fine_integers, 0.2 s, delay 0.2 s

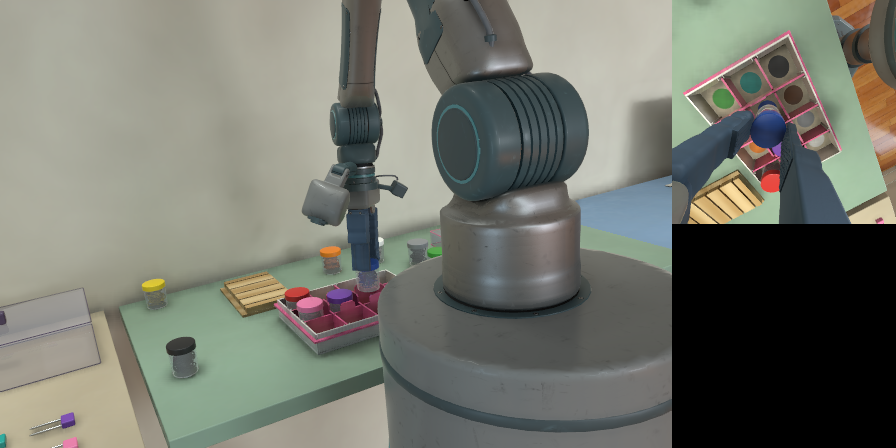R 435 -53 107, -8 9 -99, -63 77 12, 39. Base. Camera -435 483 482, 84 -47 -28, -51 -85 -10
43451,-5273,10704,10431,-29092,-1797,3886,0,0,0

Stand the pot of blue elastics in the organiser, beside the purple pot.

43644,-5225,6379,10598,-29136,-1702,3351,3,6,0
